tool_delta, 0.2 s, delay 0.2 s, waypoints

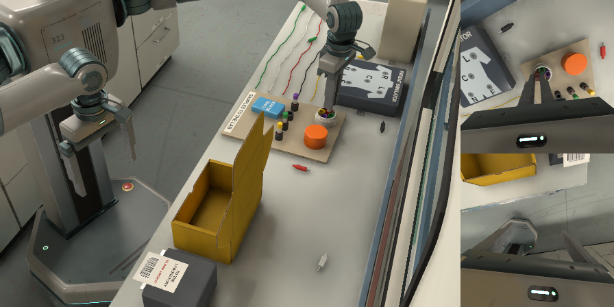R -269 799 791, 0 100 0, -65 0 -76, 128. L 275 884 1143, 0 100 0, -59 0 -81, 13. Base. Camera 956, 0 69 73, 100 0 0

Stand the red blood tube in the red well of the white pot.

R500501500500500500500 L500500500500500501505
